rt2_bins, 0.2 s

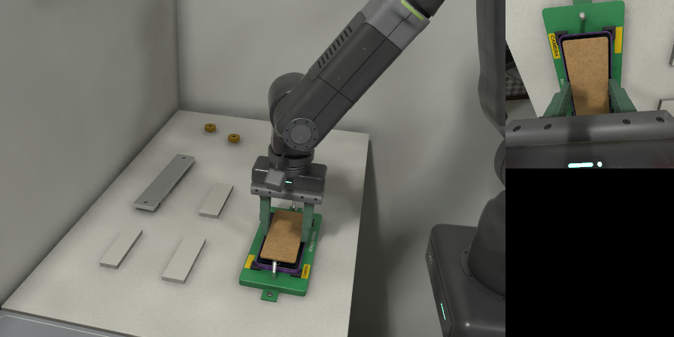R 427 -16 42, 0 0 -100, 100 -10 0, 55. Camera 401 703 566, 10 -86 -50, -99 -13 3

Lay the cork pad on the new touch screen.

0 128 128 124 128 128 128 141
